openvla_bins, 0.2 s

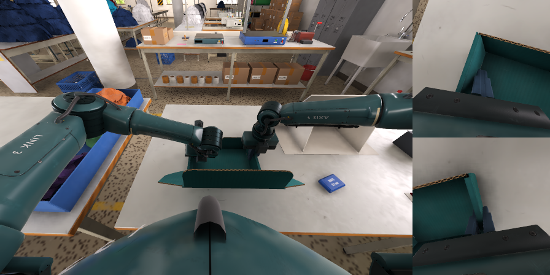R 185 78 552, -1 70 71, 100 1 0, 9. L -43 74 575, -27 33 91, 96 9 26, 0. Base. Head 1 45. Camera 1289, 0 -71 -71

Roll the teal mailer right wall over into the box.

128 128 128 128 128 128 0 127 128 129 137 128 128 2 128 128 128 128 128
